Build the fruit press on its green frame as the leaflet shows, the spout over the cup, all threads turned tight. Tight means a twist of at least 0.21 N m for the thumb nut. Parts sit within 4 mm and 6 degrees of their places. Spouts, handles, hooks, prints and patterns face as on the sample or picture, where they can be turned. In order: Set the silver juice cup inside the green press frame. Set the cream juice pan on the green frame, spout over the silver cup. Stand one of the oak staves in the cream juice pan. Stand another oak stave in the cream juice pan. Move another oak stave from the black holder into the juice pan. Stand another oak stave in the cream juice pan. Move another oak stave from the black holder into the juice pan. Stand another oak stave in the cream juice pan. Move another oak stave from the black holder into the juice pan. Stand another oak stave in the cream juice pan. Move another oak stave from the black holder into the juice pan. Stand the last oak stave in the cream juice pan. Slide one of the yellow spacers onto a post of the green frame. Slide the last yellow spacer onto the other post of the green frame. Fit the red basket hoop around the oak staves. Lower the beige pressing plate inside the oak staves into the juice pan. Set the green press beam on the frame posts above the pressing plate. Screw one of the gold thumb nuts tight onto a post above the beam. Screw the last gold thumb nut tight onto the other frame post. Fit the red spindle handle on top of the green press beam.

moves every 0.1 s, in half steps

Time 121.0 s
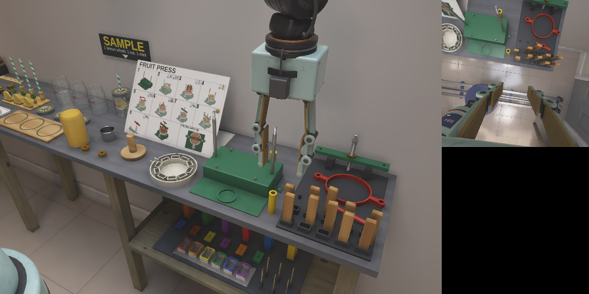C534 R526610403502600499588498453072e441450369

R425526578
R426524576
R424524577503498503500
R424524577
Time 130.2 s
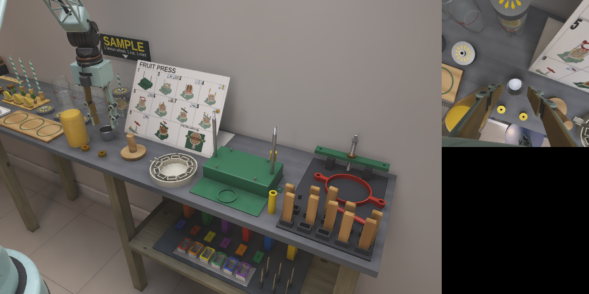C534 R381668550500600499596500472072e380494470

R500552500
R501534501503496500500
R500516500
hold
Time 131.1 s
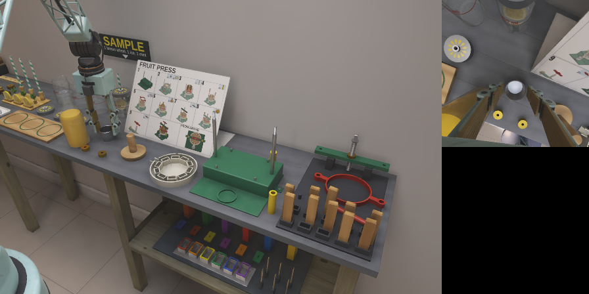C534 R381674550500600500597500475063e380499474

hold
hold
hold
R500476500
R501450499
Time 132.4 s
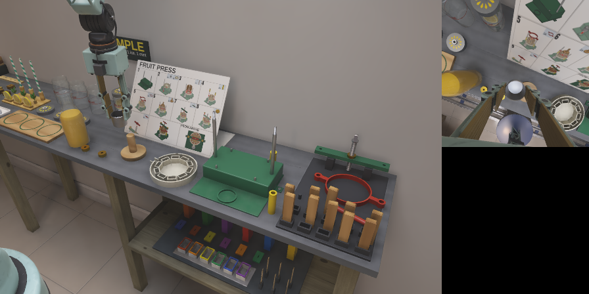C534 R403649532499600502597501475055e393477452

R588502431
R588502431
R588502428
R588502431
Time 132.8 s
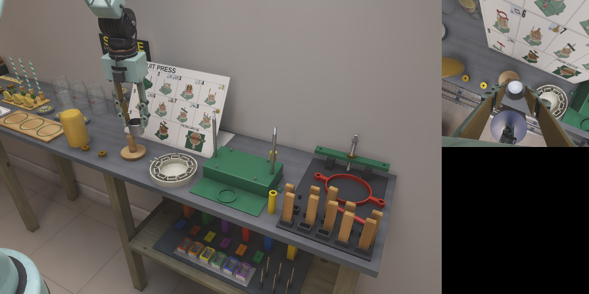C534 R422649517499600502597501475055e404472444

R588502431
R588502431
R587502430
R588502431
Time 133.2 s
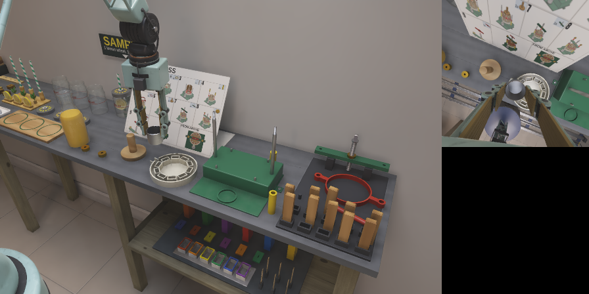C534 R441649502499600502597502475055e416469437

R588502431
R588502431
R590502430
R590502430
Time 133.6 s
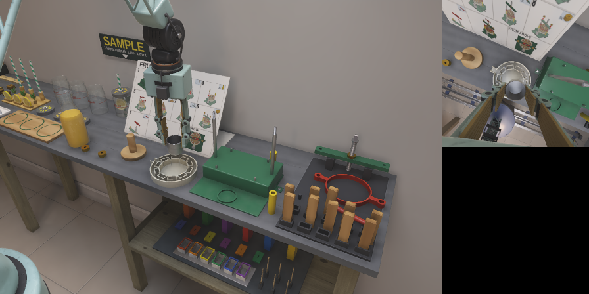C534 R460650487499600502597502475055e428467428

R588502431
R588502431
R590502430
R590504430
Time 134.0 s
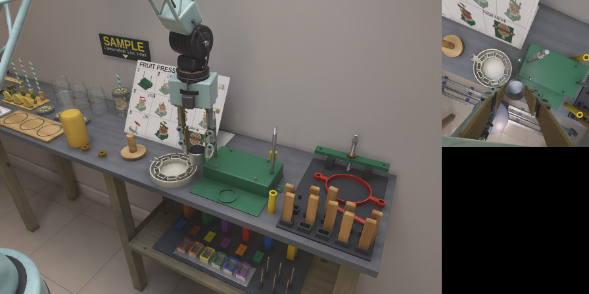C534 R479650472499600502597502475055e439467420

R587514433
R582530439
R565558451
R545578465
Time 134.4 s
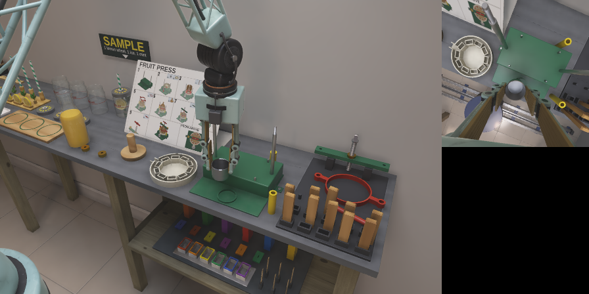C534 R496656459498600502597502475055e453471415

R524572482
R509552492
R501526499
R500510500
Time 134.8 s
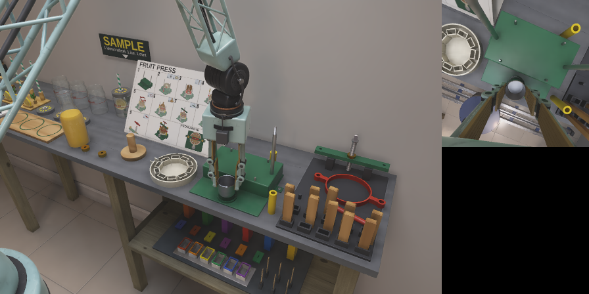C534 R499668456499600501597501475055e460478419

R500500500
hold
hold
hold
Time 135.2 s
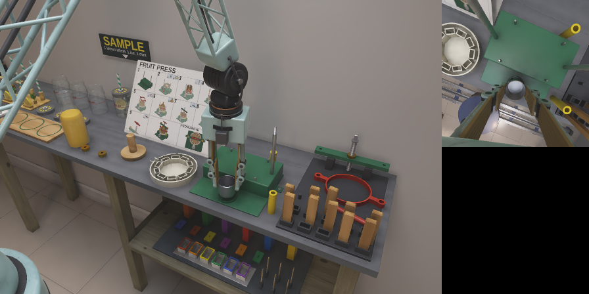C534 R499668456500600500597500475055e460478419

R499508501
R499516501
R500518503
R501512501
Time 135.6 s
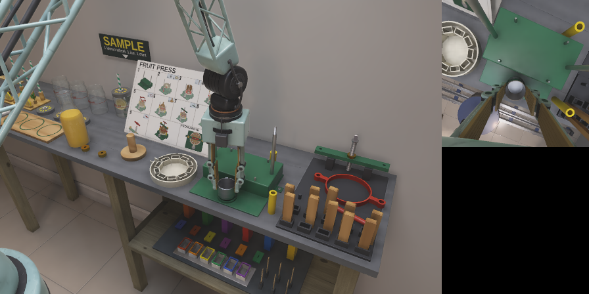C534 R499671456500600500597500475055e461480421

R500510500
R500510500
R500508500
hold
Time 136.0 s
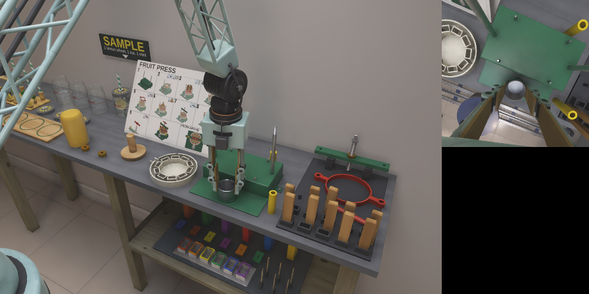C534 R499673457500600500597500475055e462482422

hold
R500502500500500500517
hold
hold
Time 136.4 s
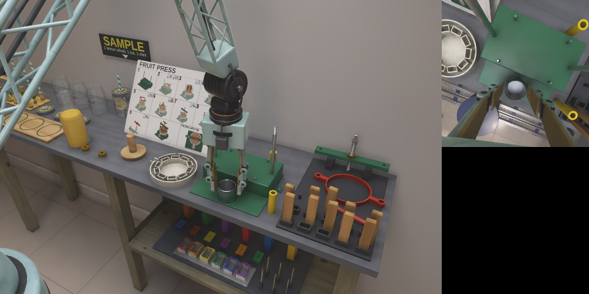C534 R499673457500600500597500475072e462482422

hold
hold
hold
R499480501500502500500
R495458503500504500540
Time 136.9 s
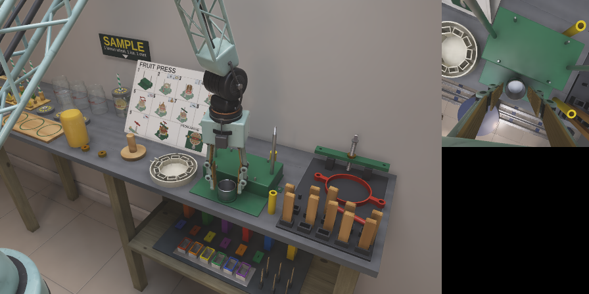C534 R499670457500600500597500474072e461481421

R480438514500510500540
R465436527500518500540
R447458541499526501540
R435486549499532501540
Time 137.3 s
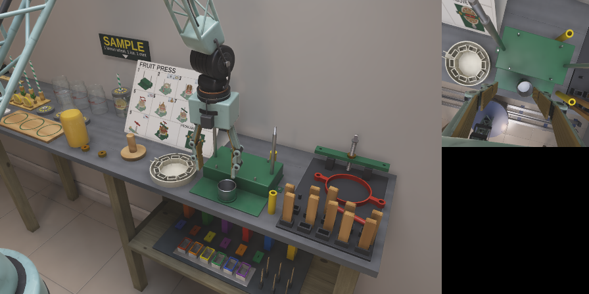C534 R490659463501600500591500459110e451473419

R431512556499534501540
R428522554501534501540
R429526555501534501540
R428526554500534503530
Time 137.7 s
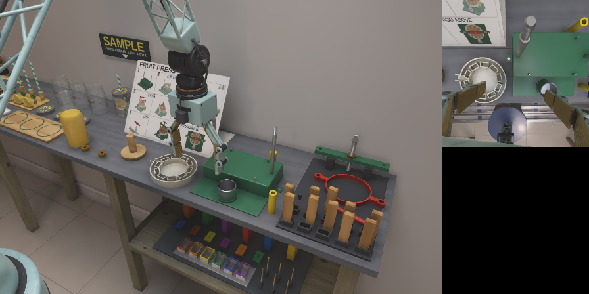C534 R475664475501600499577499436167e442475429

R428526554502534504500
R431526553503534503500
R433524550503532503500
R436522548501530501500
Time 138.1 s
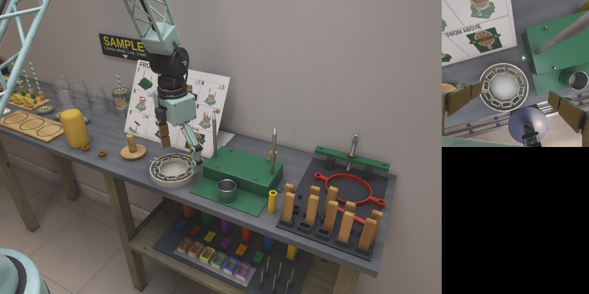C534 R460669487501600499558499419175e434478440

R452518535501522501500
R467512524503514503500
R485506511503508503500
hold
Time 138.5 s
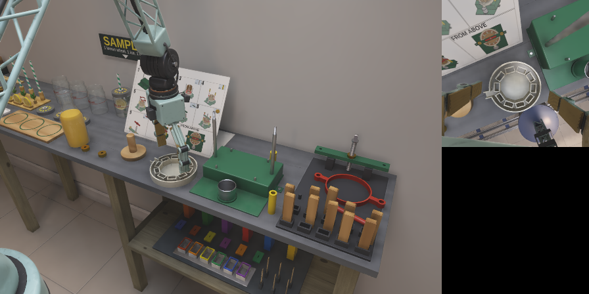C534 R454671491501600499550499413175e429481445

hold
hold
R500516500
R500536500
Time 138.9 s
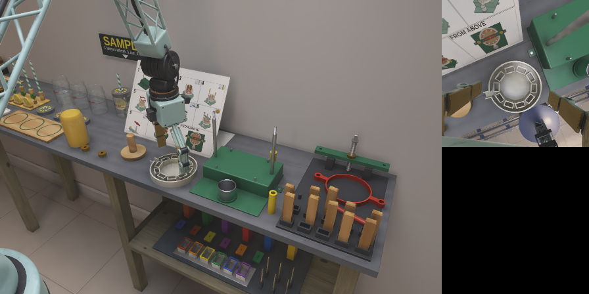C534 R454673491500600500550500413175e430481446

R501552501
R500554500
R500542500
R500528500
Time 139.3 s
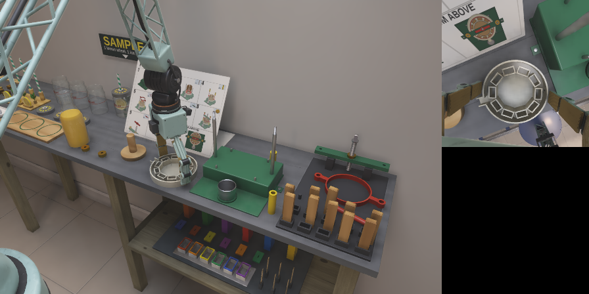C534 R454684491500600499550500413175e434489452

R500512500
hold
hold
R499498499500500500487
